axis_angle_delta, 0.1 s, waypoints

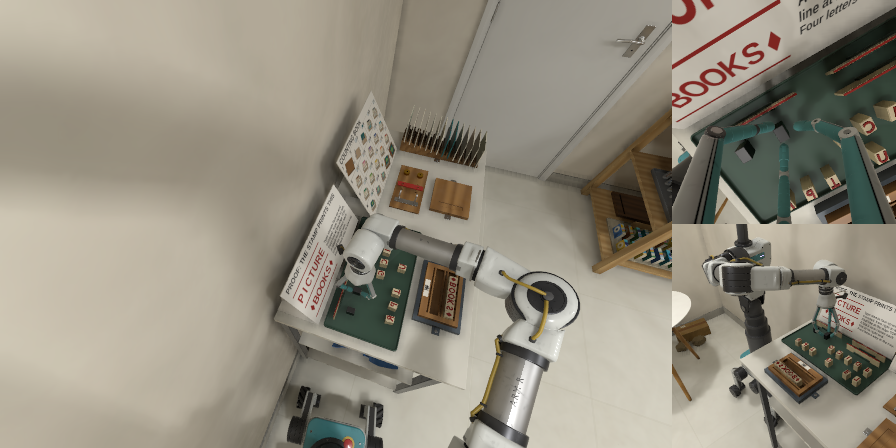R 529 10 36, 6 -1 -100, 39 -92 3, 34, tips 0 -23 200, 20 12 200, -20 12 199. Camera 188 9 936, 53 11 -84, 20 -98 0

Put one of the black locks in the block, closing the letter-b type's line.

position: 0.0 0.0 -0.6; rotation: -0.23 -0.25 -0.94 0.2; gripper: 3.3; index: -0.1 -0.1 -0.1; middle: -0.1 0.0 0.0
